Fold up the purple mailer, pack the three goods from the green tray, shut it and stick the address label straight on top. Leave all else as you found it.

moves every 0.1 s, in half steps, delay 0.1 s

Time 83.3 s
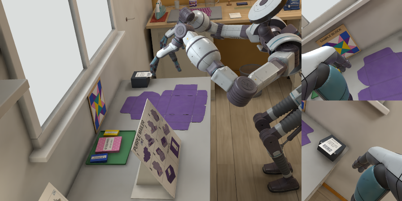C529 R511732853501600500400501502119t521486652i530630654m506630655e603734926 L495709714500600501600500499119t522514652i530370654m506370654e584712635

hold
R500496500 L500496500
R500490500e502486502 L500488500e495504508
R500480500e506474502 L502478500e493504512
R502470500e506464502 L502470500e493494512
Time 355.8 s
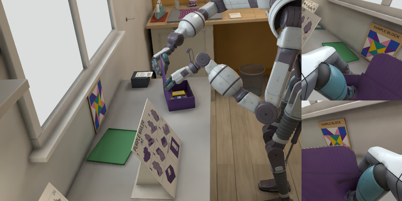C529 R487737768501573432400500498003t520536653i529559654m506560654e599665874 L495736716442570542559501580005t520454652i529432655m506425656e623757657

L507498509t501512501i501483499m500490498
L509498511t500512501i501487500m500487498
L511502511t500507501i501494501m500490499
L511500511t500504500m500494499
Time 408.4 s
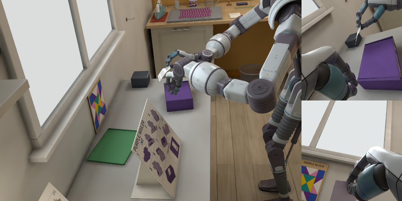C529 R503730771417546469448416515000t522555652i530571653m506566653e633710873 L503736700493599512552514416000t521451653i530436655m506437654e594692586

R563518406485498508500e506566449
R555544419485500510500e511568444
R540562445489500507500e514554452 L498500514498504500500
R523564475e515534472 L492502537496510498500
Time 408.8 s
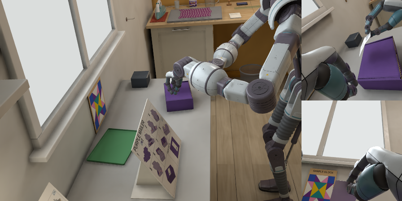C529 R516735752415537464453415524000t522555652i530571653m506566653e634723863 L503736700493599512552514416000t521451653i530436655m506437654e594692586

R514560496e512518486 L489506558494514497500
R510550503 L488506564492514497500
R508536501 L487502562492514497500
R510532501 L491506560494514497500
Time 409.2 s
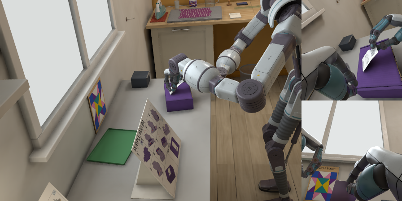C529 R519746750414536463454415525000t522555652i530571653m506566653e637728858 L501737710495600508545510411000t521451653i530436655m506437654e585696594

R510528499 L491504559494514499500
R506526501 L489504560494514499500
R504522502 L487504560494514497500
R504522502 L489504562494514497500
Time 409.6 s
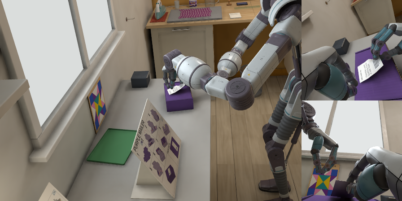C529 R521752750414536463453415525000t522555652i530571653m506566653e639730857 L499738724498600503534504406000t521451653i530436655m506437654e575699607

R504518500 L494504547494512499500
Rm500498500 L497500523
hold
hold
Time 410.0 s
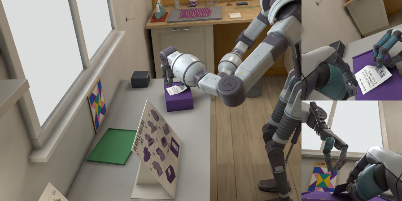C529 R522755751414536463454415525000t522555651i530572653m506566654e640731856 L498739732500600500528500404000t521451653i530436655m506437654e568700616

Ri500497499
R500502498498504500500m501497498
R503502496498512500500
R507502491500518500500e502526469
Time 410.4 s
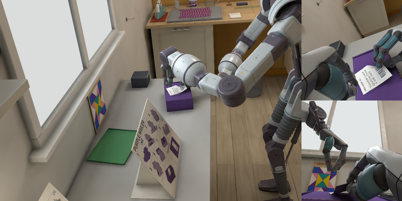C529 R522755750414536465454415526000t522555651i530571653m506567654e640732856 L498739732500600500528500404000t521451653i530436655m506437654e568700616

R507500489500522500500e502530464
R507500489500524500500
R507500489500522498500
R505500491500518500500
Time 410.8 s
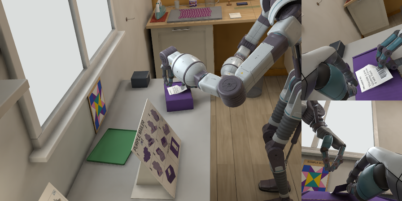C529 R523755749409536479459415533000t522555651i530571653m506566653e641738849 L498739731500600500528500404000t521451653i530436655m506437654e568700616

hold
hold
R500500502
Rt499501500i499498500m500499500
